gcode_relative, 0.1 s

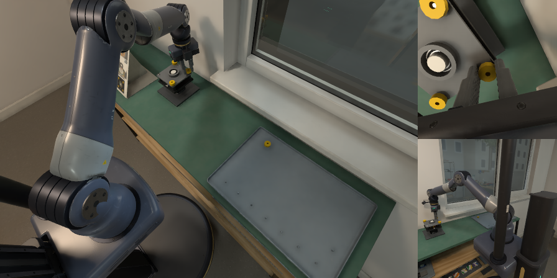R 612 282 123, 0 0 -100, 95 -31 0, 24. Base. Camera 207 -304 691, 32 40 -86, 70 -71 -7

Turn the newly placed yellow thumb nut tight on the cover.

G91 G1 X0.3 Y-0.1 Z0.1 A0.0 B0.0 C-12.5 S17.8
